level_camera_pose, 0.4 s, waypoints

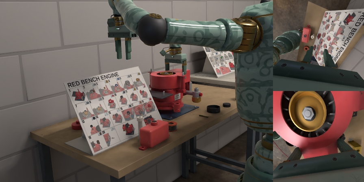R 197 328 1632, 0 100 -1, -73 0 68, 96. L -57 152 1198, 0 100 1, -80 0 60, 34. Base. Camera 1263, -1 24 97, 100 5 0
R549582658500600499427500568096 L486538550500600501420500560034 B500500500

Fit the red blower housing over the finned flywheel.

R549582658500600499427500568106
